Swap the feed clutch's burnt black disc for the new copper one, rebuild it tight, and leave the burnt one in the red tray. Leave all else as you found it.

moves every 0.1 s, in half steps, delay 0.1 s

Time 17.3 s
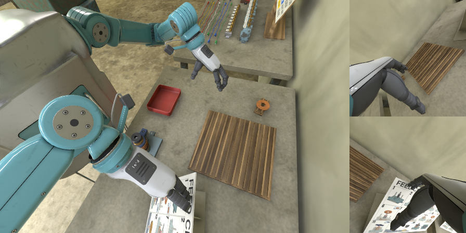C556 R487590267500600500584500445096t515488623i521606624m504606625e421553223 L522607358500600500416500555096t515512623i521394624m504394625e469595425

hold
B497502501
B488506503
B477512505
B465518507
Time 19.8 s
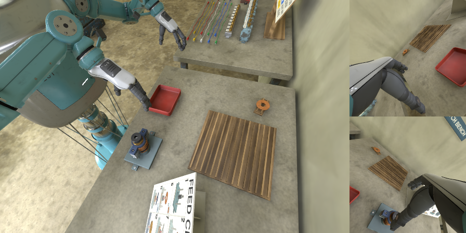C556 R460590328500600500588500452096t515488623i521606624m504606625e398553279 L487607423500600500412500548096t515512623i521394624m504394625e429595485

R493512513516502505500
R488516521523502508500e495510491
R483520531531504511500e491512487
R476520538541506514500e491518489
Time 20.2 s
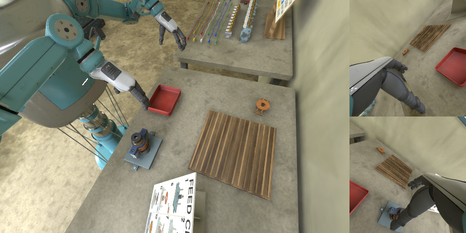C556 R458592332496599513587510452096t515488623i521606624m504606625e398555278 L487607423500600500412500548096t515512623i521394624m504394625e429595485

R472520546549508518500e487526485
R467516553556512523500e486530483
R465508559564516526500e482534480
R460494563572520531500e478538478
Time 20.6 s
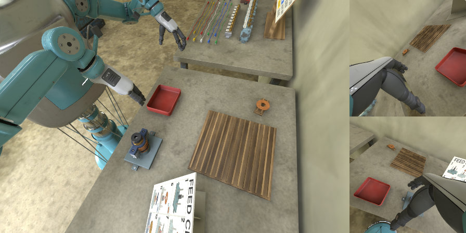C556 R451596344485586548580539455096t515488623i521606624m504606625e395559276 L487607423500600500412500548096t515512623i521394624m504394625e429595485

R460478561577524537500e474540478
R463462559582528544500e470544477
R467446551586532548500e466544477
R475430536589536556500e462546476
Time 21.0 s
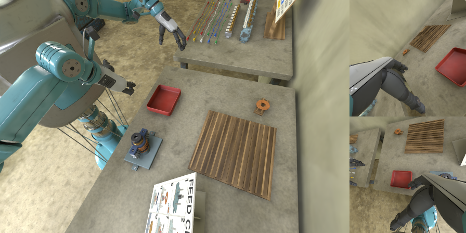C556 R443588358480542589557579476096t515488623i521606624m504606625e390567271 L487607423500600500412500548096t515512623i521394624m504394625e429595485

R486414519593540563500e460548478
R500406496594540571500e456548478
R515402471595540577500e452548480
R529406446597540581500e447546481
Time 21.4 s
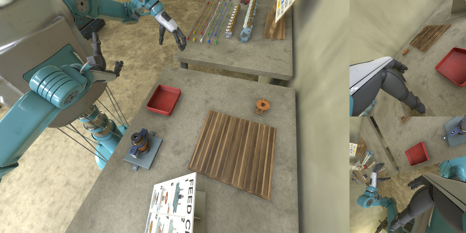C556 R442568361505473596514596526096t515488623i521606624m504606625e382577266 L487607423500600500412500548096t515512623i521394624m504394625e429595485

R541418421599538587500e443546483
R552438396600536591500e441544485
R557462375602534594500e439540486
R557488363602530596500e437536488
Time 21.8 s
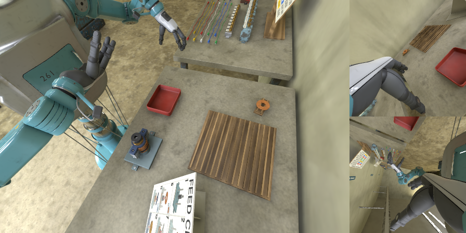C556 R454551341559438552479551583096t515488623i521606624m504606625e371585263 L487607423500600500412500548096t515512623i521394624m504394625e429595485

R551516356602526596500e437532490
R541544357602524594500e436528492
R531570362602522592500e436524492
R517590375601520587500
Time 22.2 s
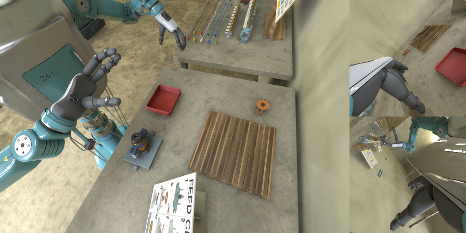C556 R465557310597475502490468594096t515488623i521606624m504606625e358591260 L487607423500600500412500548096t515512623i521394624m504394625e429595485

R502602390599518585500
R486610408595518581500
R473612425591516577500
R461610442586518572500e448506499
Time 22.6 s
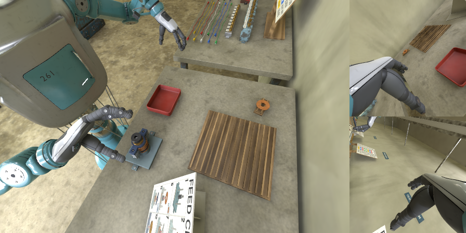C556 R464581288592538494536422551096t515488623i521606624m504606625e345594259 L487607423500600500412500548096t515512623i521394624m504394625e429595485

R452602450576520571500e452504500
R441594461566522568500e454496498
R435584468558522566500e456488496
R432574478553522561500e462486497
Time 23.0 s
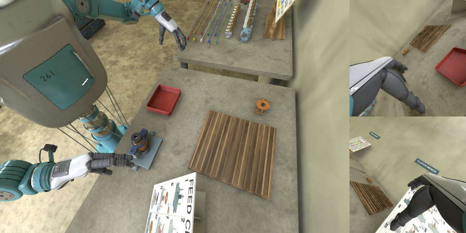C556 R452603279563576514577436502096t515488623i521606624m504606625e334594258 L487607423500600500412500548096t515512623i521394624m504394625e429595485

R433562488545520554500e468486497
R436550494538518548500e472486495
R442540497532516541500e476488496
R450530499527514537500e482488496
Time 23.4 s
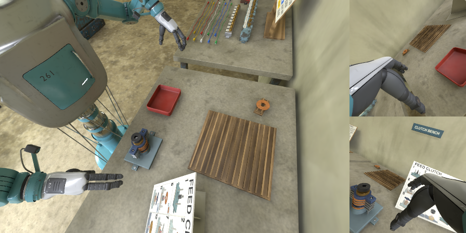C556 R437616277535587534593472475096t515488623i521606624m504606625e327591257 L487607423500600500412500548096t515512623i521394624m504394625e429595485

R458522502521510530500e486490499
R466516503516508524500e488492499
R476512502511506515500e492494499
R486506501505502509500e496498500
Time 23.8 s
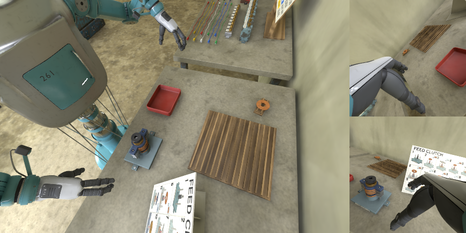C556 R428621278521587545594495465096t515488623i521606624m504606625e324589257 L487607423500600500412500548096t515512623i521394624m504394625e429595485

hold
R500500500
R502500500500500500500
hold
hold
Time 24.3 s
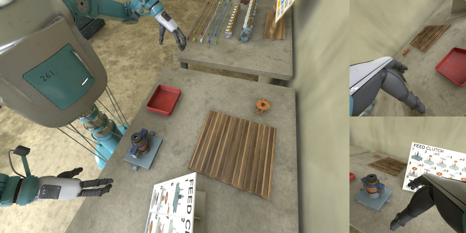C556 R427621278519587546594498465096t515488623i521606624m504606625e323589257 L487607423500600500412500548096t515512623i521394624m504394625e429595485

Rm500498500
Ri498500500m500481499
Ri496500500m500456485
Ri495500500m501445462
Rm502459456
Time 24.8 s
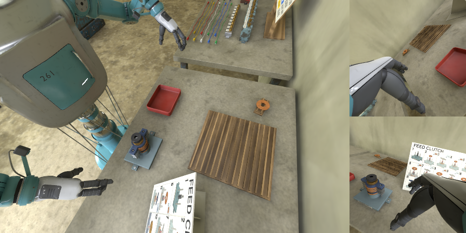C556 R427621278519587546594498465086t515488623i518605624m504573617e323589257 L487607423500600500412500548096t515512623i521394624m504394625e429595485

Ri498500500
Rm501496487
Rm501499493
Ri500499500m500500495
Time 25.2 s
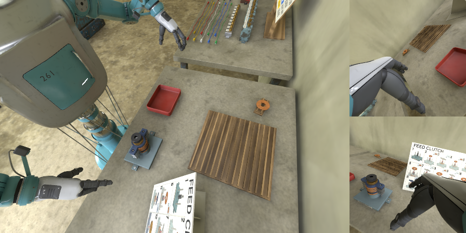C556 R427621278519587546594498465072t515488623i516605624m506544579e323589257 L487607423500600500412500548096t515512623i521394624m504394625e429595485

Rt500506501i500494501 L499500492500502502500t500494501i500506501m500506500
Rt500511501i500489501 L496500482498506504500t500489501i500511501m500512500
Rt500512501i500485501 L490502459498508504500t500489501i500512501m500512500
Rt500513500i500486500 L482504434497510506500t500488500i500512500m500512500
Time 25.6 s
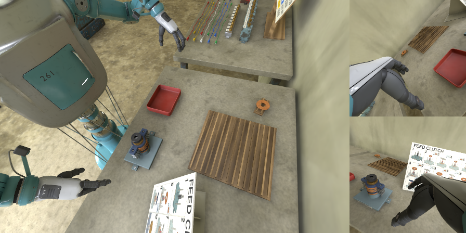C556 R427621278519587546594498465059t515496624i516596625m506544574e323589257 L486607420498600499413499550086t515504624i521403626m504402625e430594485

Rt500512500i500487500 L476504413497512506500t500498500i500501500m500501500
Rt500513500i500488500 L473506401497512506500t500486500i500508500m500504500e557508447
Rt500513500i500488500 L471506395498514504500t500497500i500502500m500503500e557526425
Rt500511500i500495500 L470506393498516502500t500496500i500503500m500505500
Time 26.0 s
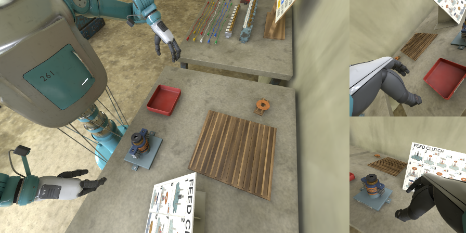C556 R427621278519587546594498465036t515511624i516579625m506544574e323589257 L481608402494600499418496557067t515493625i521412626m504409625e440593478

Rt500508500i500496500 L468506393498518502500t500499500i500501500m500501500
Rt500508499i500489498m500500499 L467506395500522500500t501482498i500511499m500505499
Rt500499500i499498500m501500500 L469506395500528498500t499500500i500501500m500502500
Rt500504499i500496499 L467506395501532494500t500494500i500505500m500505500
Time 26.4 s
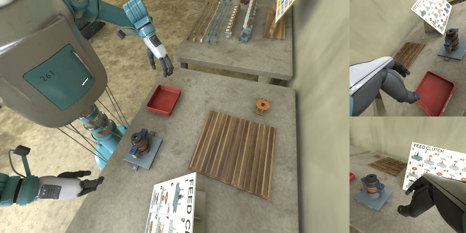C556 R427621278519587546594498465020t515522624i516569624m506544574e323589257 L475609380494600500427496568052t516484624i521419625m504414625e450599459

Rt500499500i500504501m500500501 L467506395499534494500t499509500i500495500m500500501
L467504395499534494500t500506500
L467506395499532494500
L467506395499530494500
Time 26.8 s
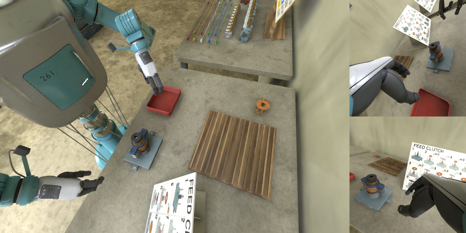C556 R427621278519587546594498465022t515522624i516572625m506544575e323589257 L468610358498600501445498584060t515490624i521415625m504415626e454602440

L467504397498528496500
L467504397498526498500
L467506397498526500500
L467508397498524500500
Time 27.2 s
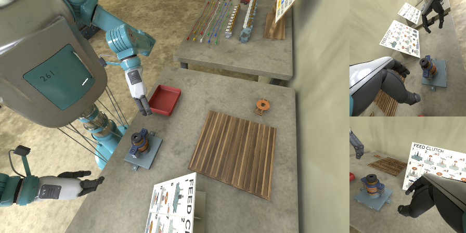C556 R427621278519587546594498465022t515521624i516573625m506544575e323589257 L461611336501600501463499593062t515492624i521414625m504415626e455601422

L471516403498524500500
L474524413498524502500
L481528438498522502500
L489528465498516500500
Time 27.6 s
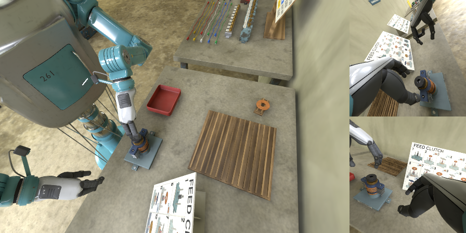C556 R427621278519587546594498465022t515521624i516573625m506544575e323589257 L455615317500600501480499598062t515492624i521414625m504415626e453599406

L497522486500508500500
L498510496
hold
L500500500498500500500
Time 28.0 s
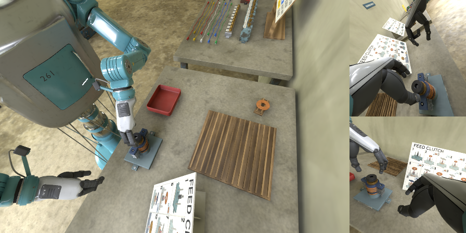C556 R427621278519587546594498465022t515521624i516573625m506544575e323589257 L454619314500600501485499599062t515492624i521414625m504415626e451599403

hold
hold
hold
hold
Le523474510
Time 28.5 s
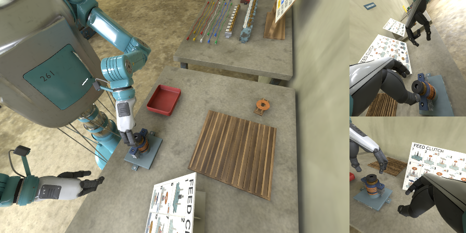C556 R427621278519587546594498465022t515521624i516573625m506544575e323589257 L454619314500600500485500599062t515492624i521414625m504415626e451600403

Le542448520
Le548434522
L500500500e545430518
Le539426516
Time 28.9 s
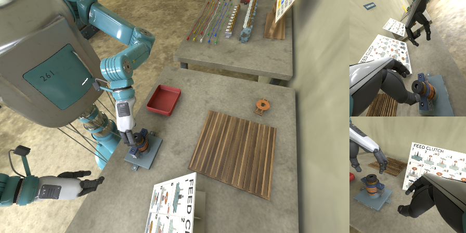C556 R427621278519587546594498465022t515521624i516573625m506544575e323589257 L454619314501600500485500599062t515492624i521414625m504415626e458591406

Le533424511
Le528424506
Le522424502
Le516420499
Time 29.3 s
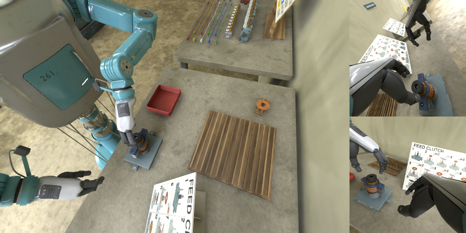C556 R427621278519587546594498465022t515521624i516573625m506544575e323589257 L454619314501600500485500599062t515492624i521414625m504415626e465576409

Le510418497
Le503420488
Le499432490
hold
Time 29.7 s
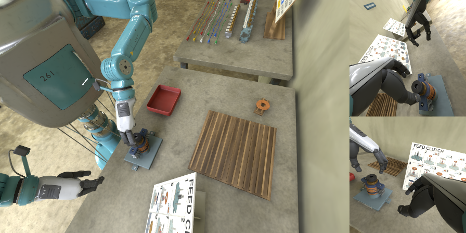C556 R427621278519587546594498465022t515521624i516573625m506544575e323589257 L454619314500600500485500599062t515492624i521414625m504415626e467559408

hold
L500502500t500499500i500501500m500501499
L500508502t500495500i500505500m500505500
L500516502m500505500
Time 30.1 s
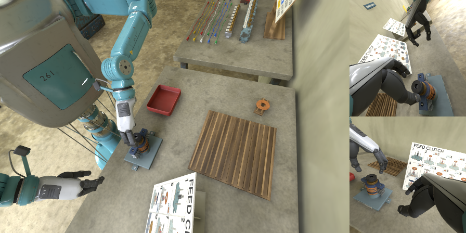C556 R427621278519587546594498465022t515521624i516573625m506544575e323589257 L454619314500600500485500599061t515491624i521415625m504415625e467555407

L500528502t500495500i500505500m500505500
L500538500t500496500i500505500m500505500
L498536500t500496500i500505500m500505500
L498524500t500496500i500505500m500505500
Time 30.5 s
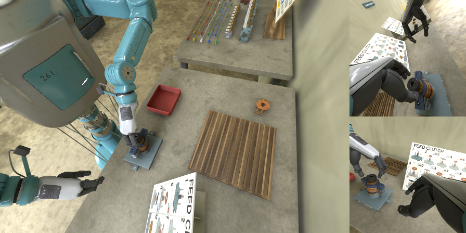C556 R427621278519587546594498465022t515521624i516573625m506544575e323589257 L454625314500600500485500599048t515485625i521422625m504422625e467558407

L500512500t500496500i500505500m500505500
Lt500496500i500505500m500505500
Lt500496500i500505500m500505500
Lt500496500i500505500m500505500
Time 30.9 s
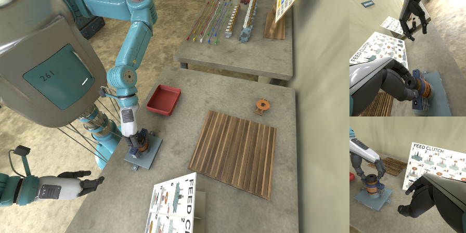C556 R427621278519587546594498465022t515521624i516573625m506544575e323589257 L454627314500600500485500599038t515481625i521428625m504428626e467560407

Lt500495500i500505500m500505500
Lt499500500i500500499m500506500
Lt501487497i500509498m500504498
Lt502472492i499518495m500508496
Lt504461485i499525491m500512494
L500500502502494502500
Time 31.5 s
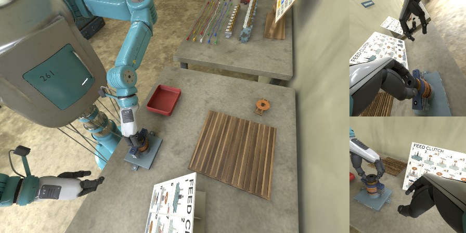C556 R427621278519587546594498465022t515521624i516573625m506544575e323589257 L454627314500600500485500599030t515477624i521431625m504432625e467560406

L500500502502460502500t504462485i499526491m501514495e497520494
L500500500502420500500
L502500500500394498500t507463485
L504500502500384498500
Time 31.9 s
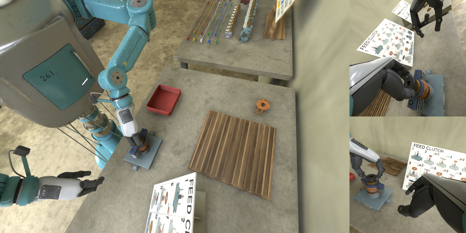C556 R427621278519587546594498465022t515521624i516573625m506544575e323589257 L453627313499600501452499587028t506476623i522434625m505431626e466563404

L506500505500380500500t517463485i498522491m499517493e461520422
L504500504500380500500
L500500502502382498500i497524491m500515494
L498500500502386500500
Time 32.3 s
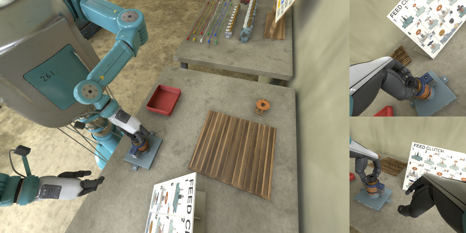C556 R427621278519587546594498465022t515521624i516573625m506544575e323589257 L454627314499600499403499523029t516477624i523432625m503434625e458568390

L498500500502420500500m501512495
hold
L498500500500494500500t503463485i500526490
hold
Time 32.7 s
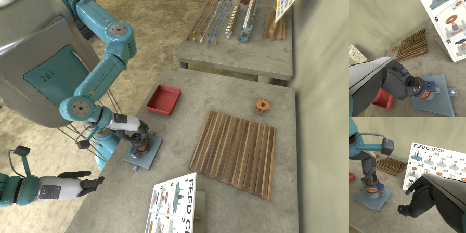C556 R427621278519587546594498465022t515521624i516573625m506544575e323589257 L454627314500600500403500477028t519476624i520431625m503434625e449572379

L498500498500500500500
Lt500477493i500517495m501507498
Lt500496500i500503500m500501500
L500498498t500501500i500499500m500499500
Lt500501500i499499500m500499500
Lt500501499i499499499m500498499
Lt500502500i500498500m500498500
Lt499507500i500493500m501493500
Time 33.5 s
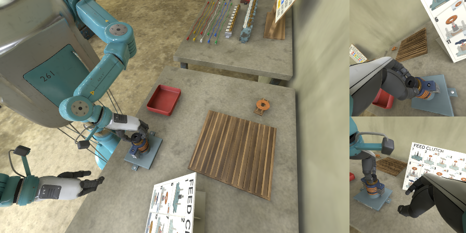C556 R427621278519587546594498465022t515521624i516573625m506544575e323589257 L454627314500600500403500477034t519479624i520428625m503431625e448572378

Lt498510500i501488500m501487500
L510500497500504500500t497508500i501492500m501489500
L535502489500512500500
L552502485500518500500t498501500
